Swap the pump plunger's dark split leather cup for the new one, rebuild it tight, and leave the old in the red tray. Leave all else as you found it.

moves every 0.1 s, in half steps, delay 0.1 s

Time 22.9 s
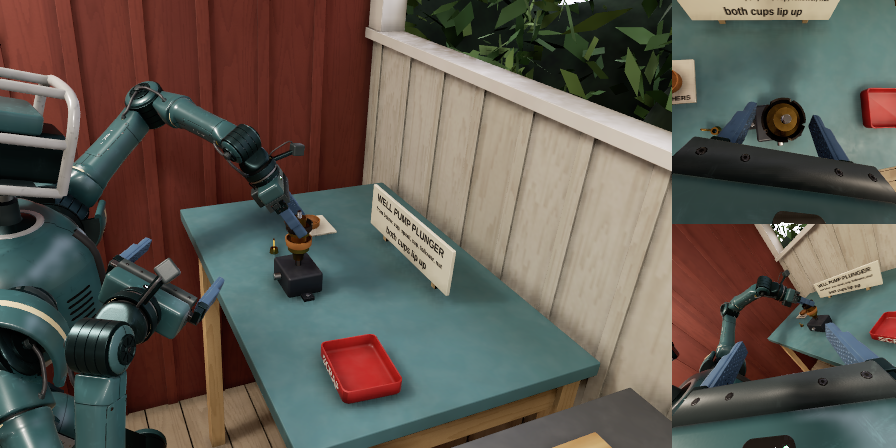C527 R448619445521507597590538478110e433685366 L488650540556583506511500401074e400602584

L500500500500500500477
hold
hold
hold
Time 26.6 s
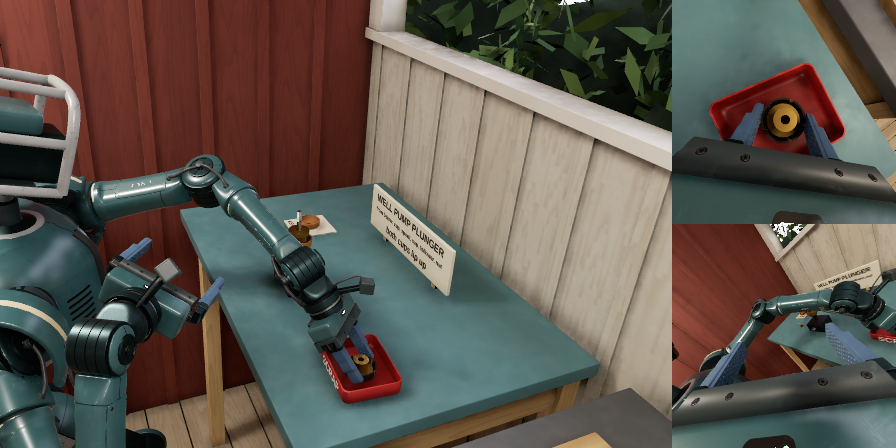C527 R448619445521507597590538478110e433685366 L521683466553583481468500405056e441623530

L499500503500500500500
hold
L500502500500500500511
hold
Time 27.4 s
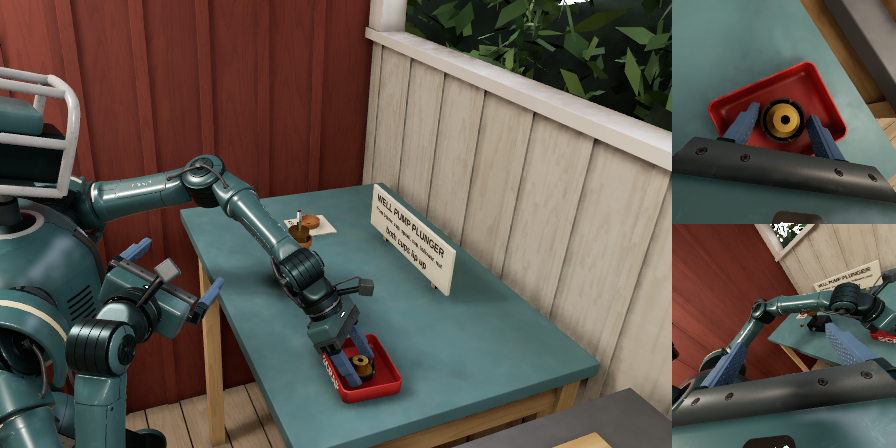C527 R448619445521507597590538478110e433685366 L521683466554582482467500405067e441623530

L499460503500498500518
L499436510500496500500
L497418520500494500500
L492416543500486500500
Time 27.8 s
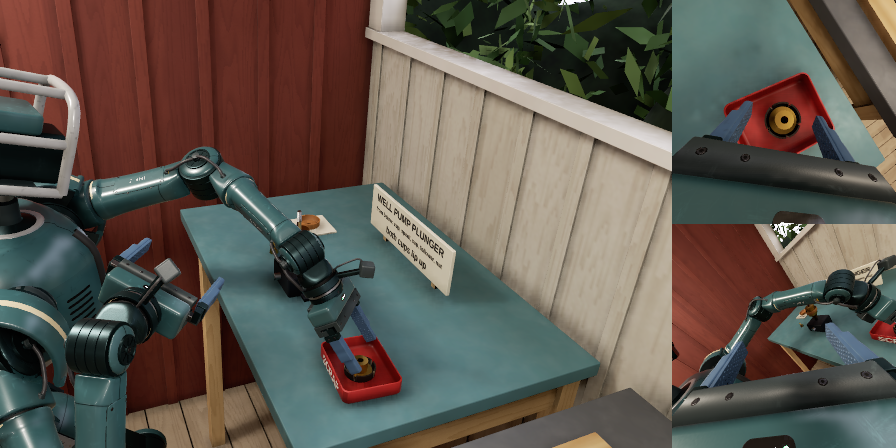C527 R448619445521507598590538478110e433685366 L521672468554582483470500405085e440619531

L486424567502478499500e473444538
L484436584502478499500e468446549
L482450592500480500500
L483462598500480500500
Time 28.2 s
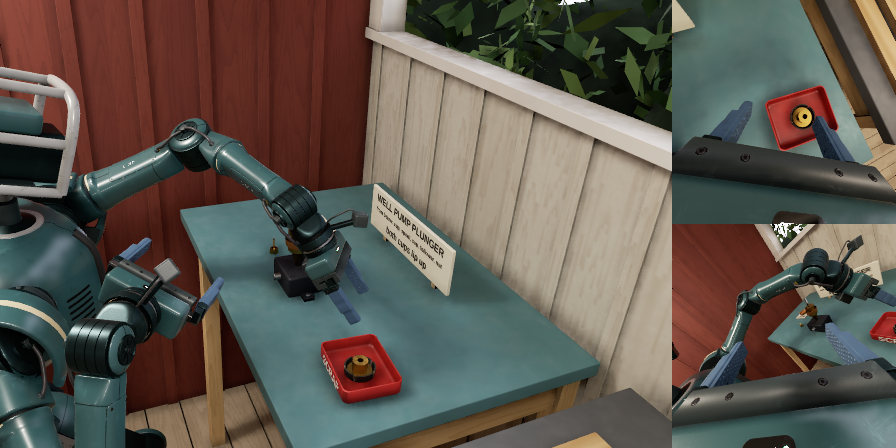C527 R448619445521507598590538478110e433685366 L517657483557582491484500401085e434608539

L482468601500482500500
L480474602500484500500
L480478605500484500500
L480484605501484502500
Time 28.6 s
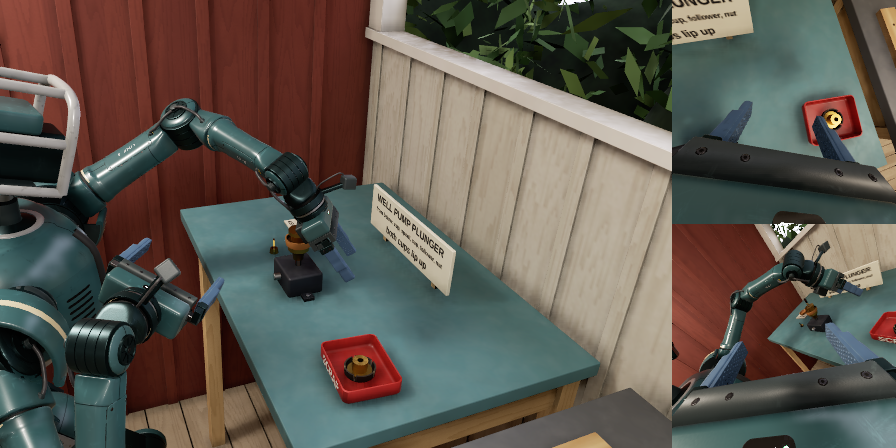C527 R448619445521507598590538478110e433685366 L513650506558582498497500400085e426602554

L479488603501484502500e457490555
L479492603502484499500
L480494605502484499500
L481498606500486500500
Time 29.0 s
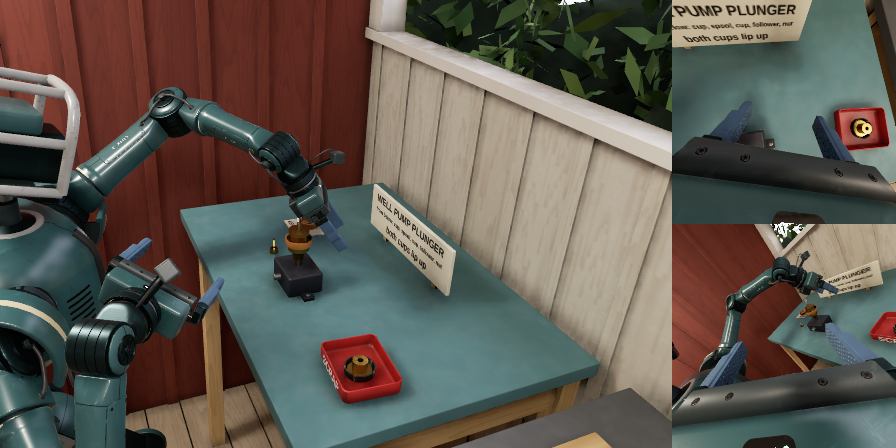C527 R448619445521507598590538478110e433685366 L508647529558581505509500400085e417601567

L480500605500486500500
L479502603500486500500
L480506605500484500500e457512542
L480510605500484500500e459514538
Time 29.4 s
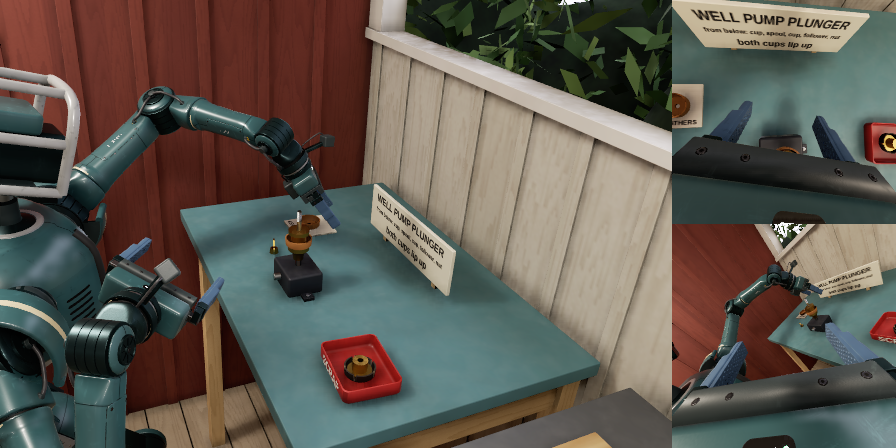C527 R448619445521507598590538478110e433685366 L503648552557581511520500402085e407604579

L479514603500486500500e461518537
L479518603500484500500
L479522603502484499500
L479528600502482499500
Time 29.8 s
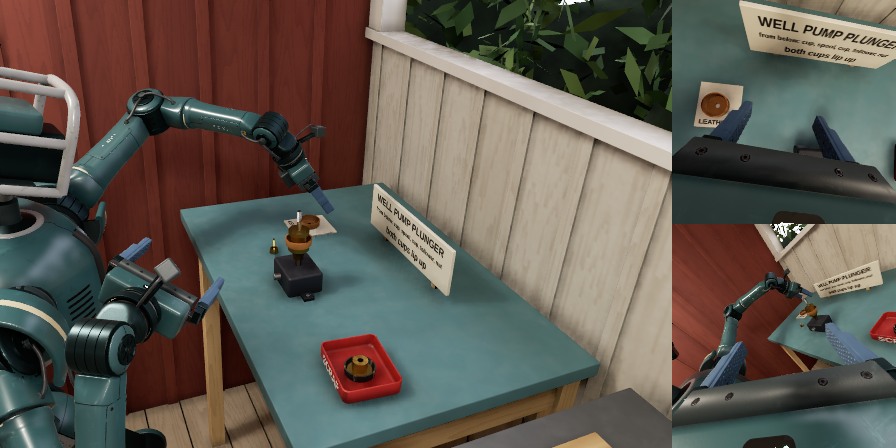C527 R448619445521507597590538478110e433685366 L499651575555581518532500405085e398608588

L481534599500482500500e475538530
L481542595500480500500e476540527
L481552590500478500500
L485562577500480500500
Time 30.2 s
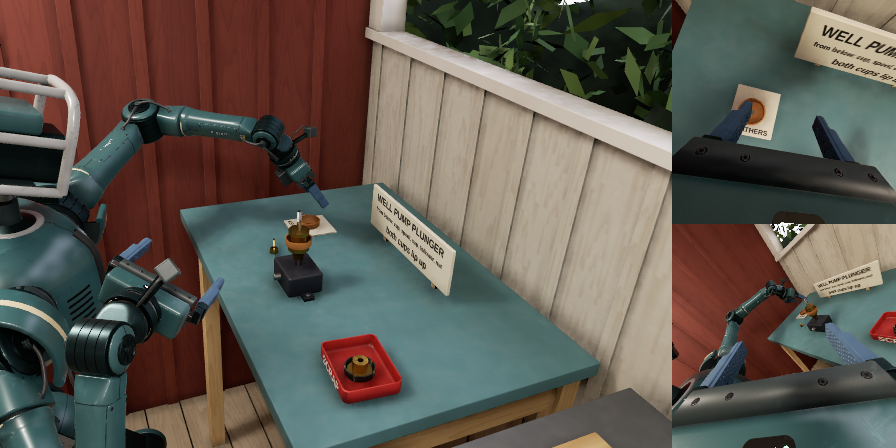C527 R448619445521507597590538478110e433685366 L494660596552581526545500411085e392615594

L487568560502482499500e492538515
L491560537502488499500e498536513
L497542515
L500522504
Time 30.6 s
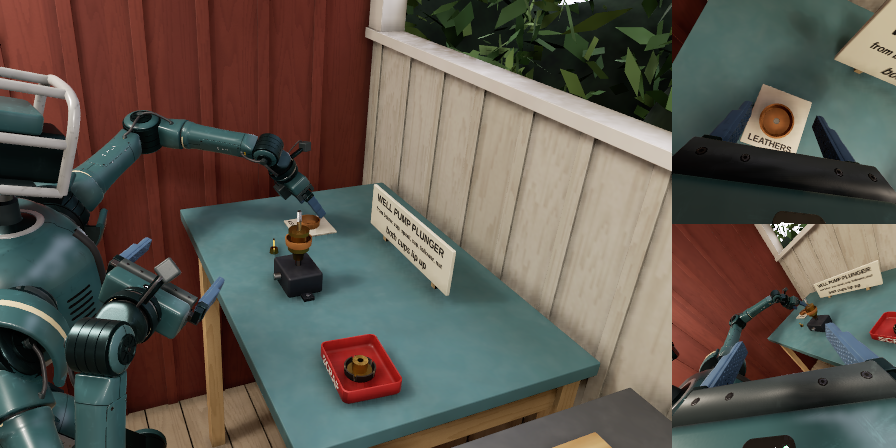C527 R448619445521507597590538478110e433685366 L491673608549581532555500416085e390623598

L500510500
hold
hold
L500500500
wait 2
L496514502500500500489
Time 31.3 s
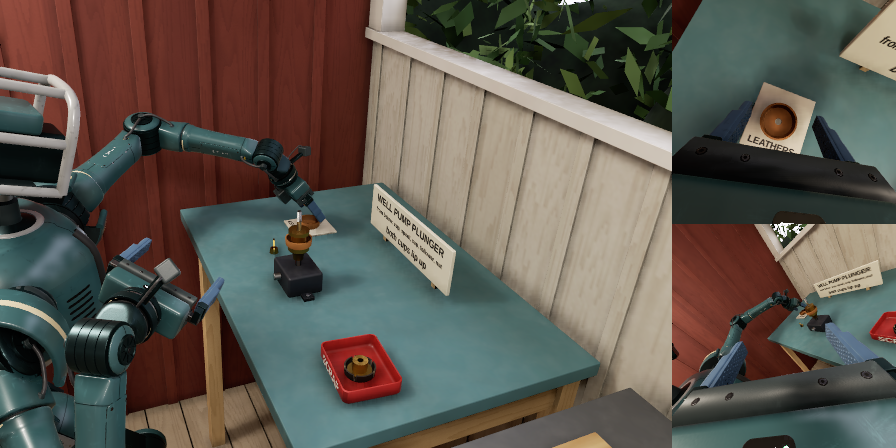C527 R448619445521507597590538478110e433685366 L491675608549581532554500416085e390624598

L495528503
L496536505
L499532503
L500520500
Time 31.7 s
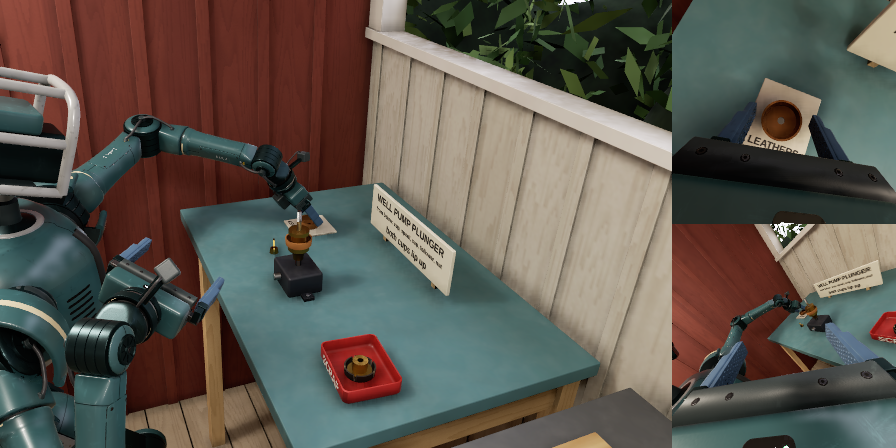C527 R448619445521507597590538478110e433685366 L491680609549581532554500416074e390626599

hold
hold
L500500500500500500478
hold
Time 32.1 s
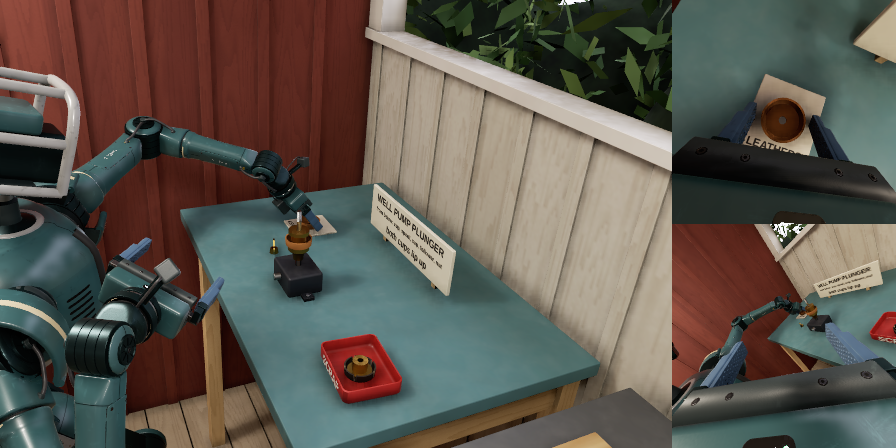C527 R448619445521507597590538478110e433685366 L491683609549581532554500416074e390627599

hold
hold
L500500500500500500494
hold
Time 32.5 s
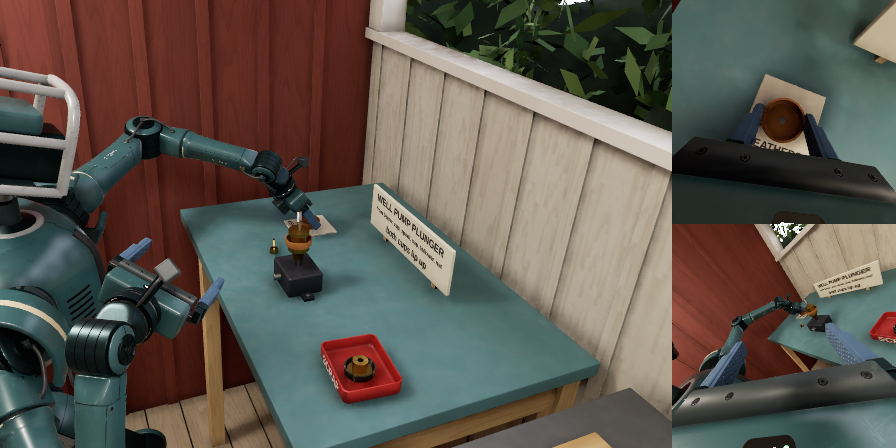C527 R448619445521507597590538478110e433685366 L491683609549581532554500416055e390627599

hold
L500500500500500500507
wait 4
L499482498
L500462491500502500500
L498442471500510500500
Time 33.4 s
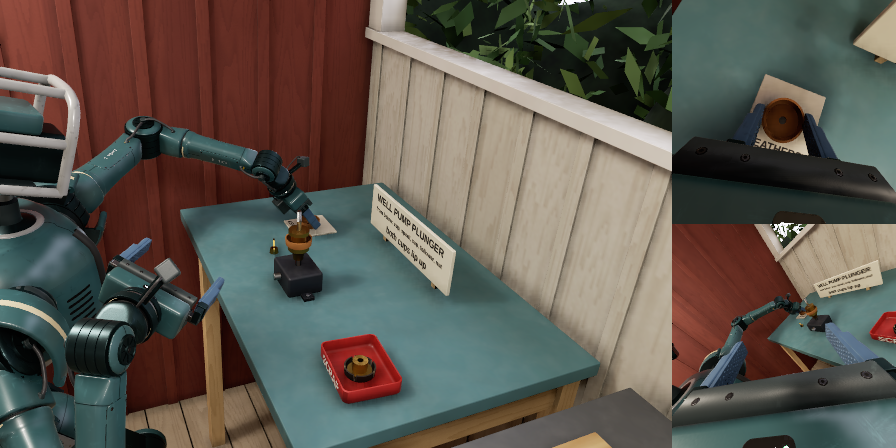C527 R448619445521507597590538478110e433685366 L491682609549581532554500416053e390627599

L497430449500516500500
L498426433500518500500e496470493
L499430423500516500500
L497434420501514502500
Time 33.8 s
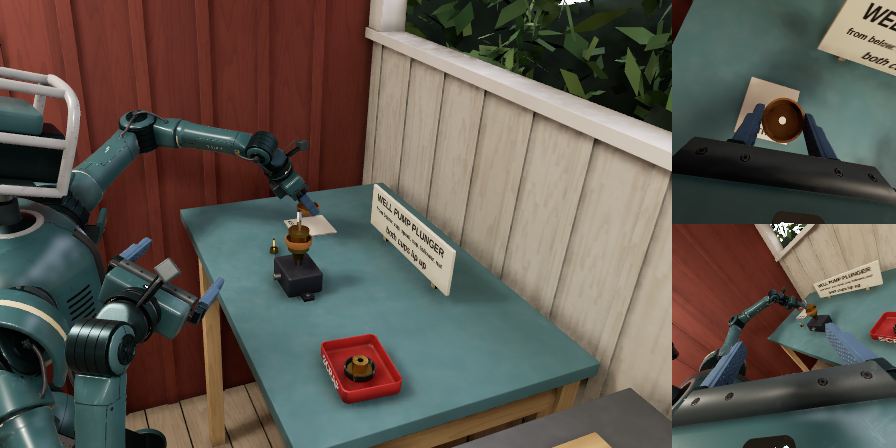C527 R448619445521507598590538478110e433685366 L490667599553581527546500411053e388622598

L496438418499514503500
L496440413498514501500
L496442413500514500500e515464481
L496444413500512500500e517462477
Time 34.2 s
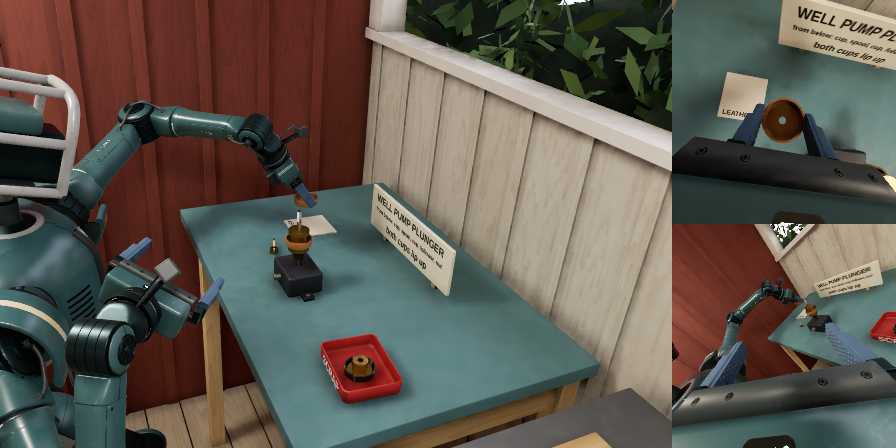C527 R448619445521507598590538478110e433685366 L490653580555581521536500407053e390616595

L497446411500512500500e518462474
L496450409500516500500
L495454407500516500500
L497462406500518500500
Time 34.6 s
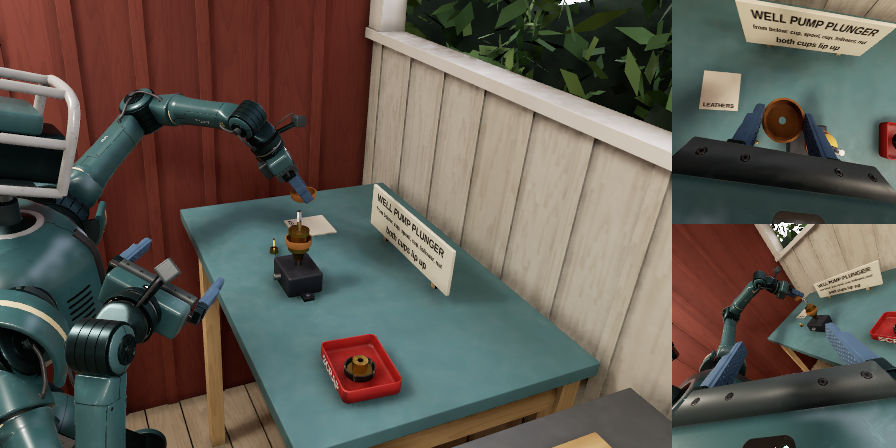C527 R448619445521507597590538478110e433685366 L489641560557581515526500403053e394608590

L497472411500520500500
L498492437498516501500
L499508464498510501500
L500512484
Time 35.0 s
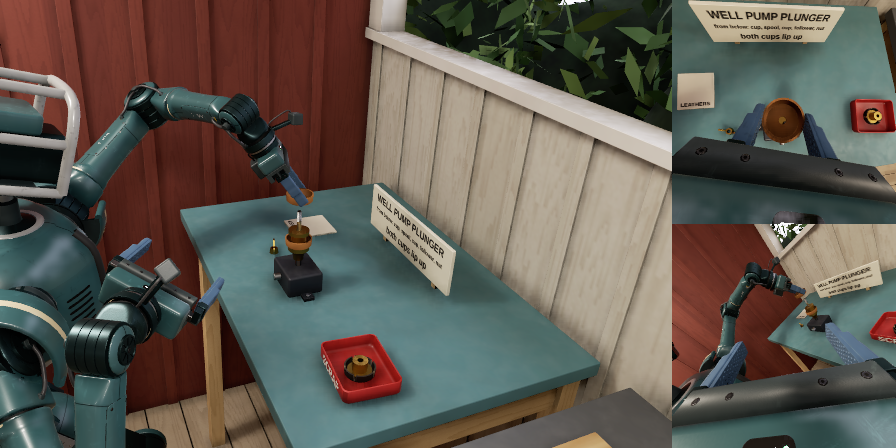C527 R448619445521507597590538478110e433685366 L488635542558581508513500401053e399603584

L501506493499502498500
hold
hold
hold
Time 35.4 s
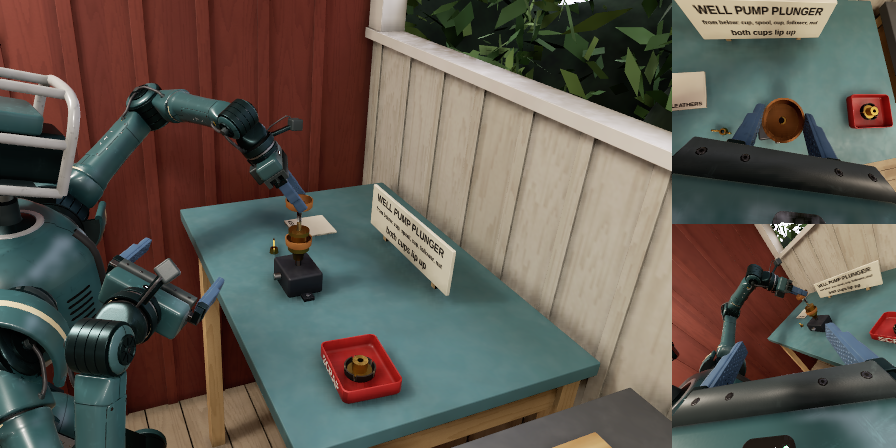C527 R448619445521507597590538478110e433685366 L488637540558581506511500401053e400603584

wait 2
L500508500
L501516502e497498499
L501520502
L499522498
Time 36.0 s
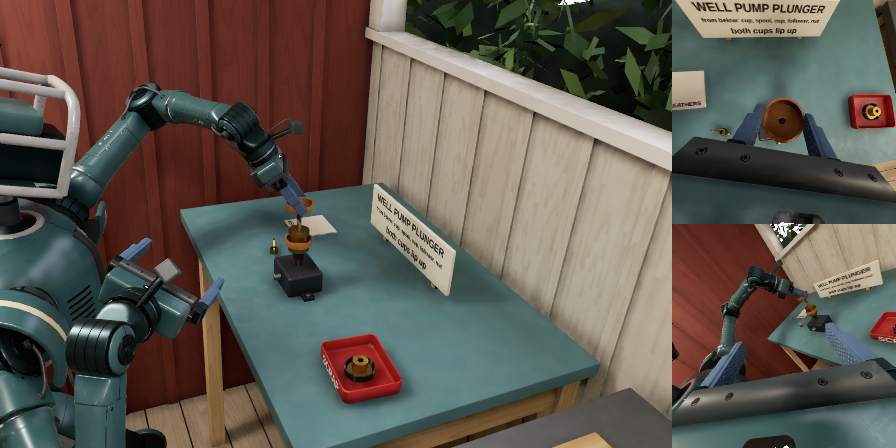C527 R448619445521507597590538478110e433685366 L488639540558581506511500401053e400604584

L500536500
L501546502
L500544500
L500534500
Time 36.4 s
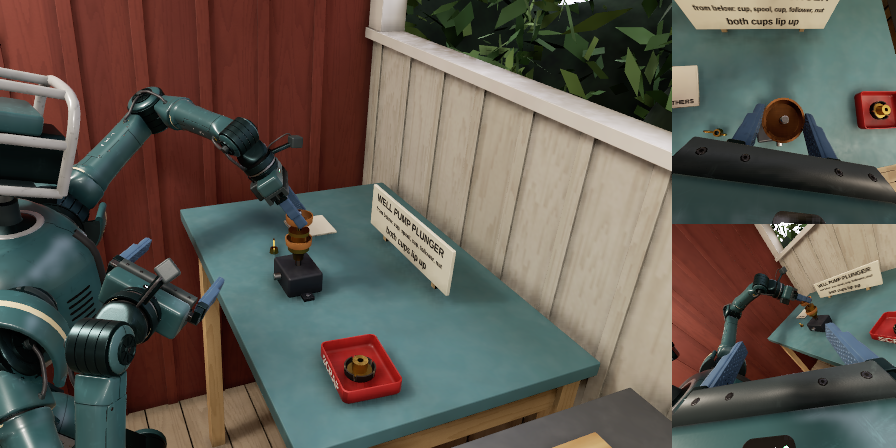C527 R448619445521507597590538478110e434685366 L488647540558581506511500401053e400606586

L500518500
L500506500
hold
hold
L500502500501500502514
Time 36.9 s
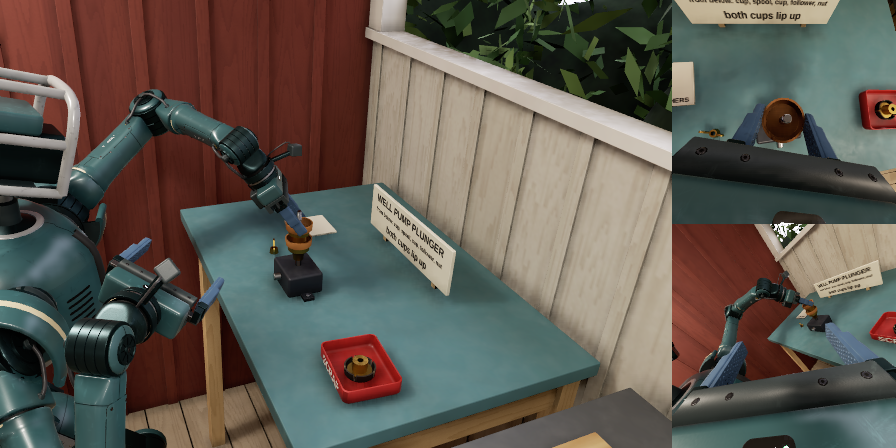C527 R448619445521507597590538478110e434685366 L488650540559581506511500401053e400607586

hold
hold
hold
L500488500
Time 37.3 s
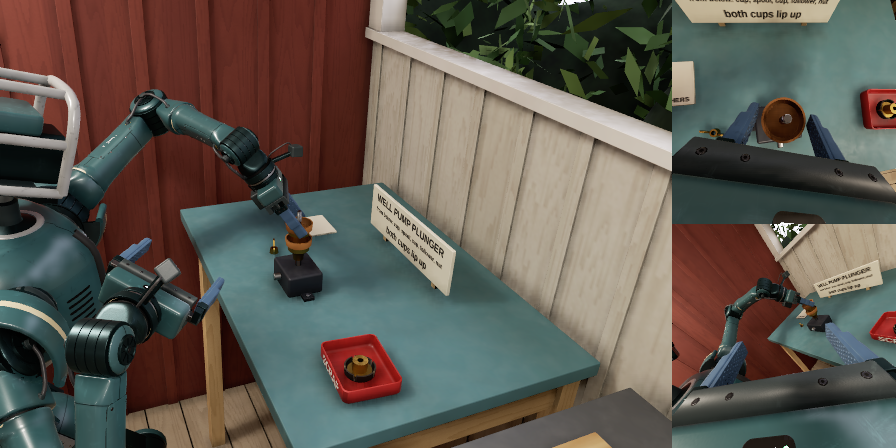C527 R448619445521507597590538478110e434685366 L488650540558581506511500401067e401607586

L500472500
L505450488499504498488
L512434468500510500500
L524440444500514500500e526468461
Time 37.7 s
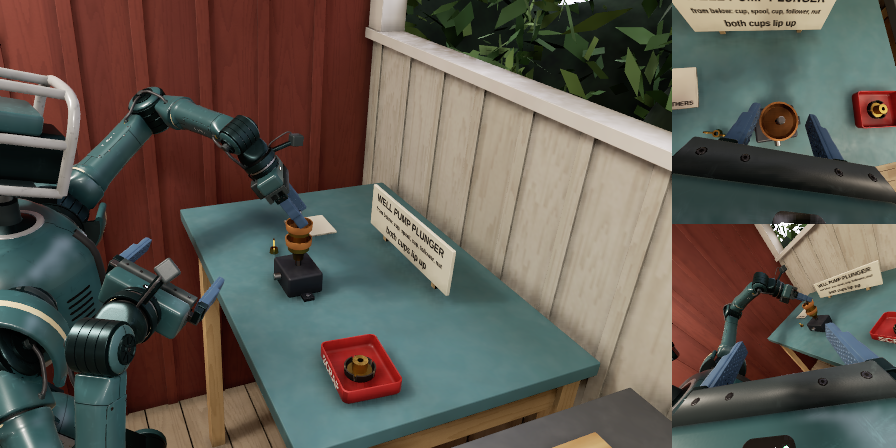C527 R448619445521507597590538478110e434685366 L489643538559581505509500400059e401606585

L536464419500516500500e543470449
L542490406500516500500e555482443
L545510403500516500500e559494441
L542522402499514498500e556500440
